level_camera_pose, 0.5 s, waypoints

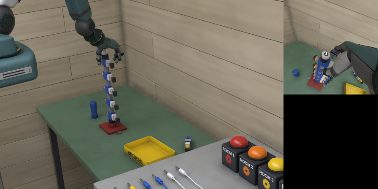R -187 580 1888, -18 92 36, 90 0 44, 55, tips 16 11 125, 22 82 126, 4 82 126. Base. Camera 1600, -3 37 93, 100 8 0
R453645722482592536590500544055t500500500i500500500m500500500 B500500500

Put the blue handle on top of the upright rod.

R459636711486593535592499540056i499501500m500501500
